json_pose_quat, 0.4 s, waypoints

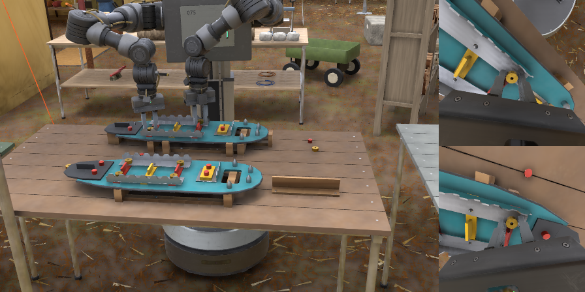R 458 -216 75, 0 0 -100, 34 -94 0, 27. L 393 -34 73, 0 0 -100, -34 94 0, 28. Base. Camera 2114 62 734, -91 -1 -41, 0 100 -3
{"right": {"position": [0.458, -0.216, 0.075], "rotation": [0.000, -0.985, -0.174, 0.002], "gripper": 0.027}, "left": {"position": [0.393, -0.034, 0.073], "rotation": [0.000, -0.172, 0.985, -0.001], "gripper": 0.028}, "base": [0.000, 0.000, 0.000]}

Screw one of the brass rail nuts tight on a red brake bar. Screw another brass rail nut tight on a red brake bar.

{"right": {"position": [0.459, -0.216, 0.084], "rotation": [0.001, -0.973, -0.229, 0.002]}, "left": {"position": [0.393, -0.034, 0.083], "rotation": [0.000, -0.232, 0.973, 0.000], "gripper": 0.037}}
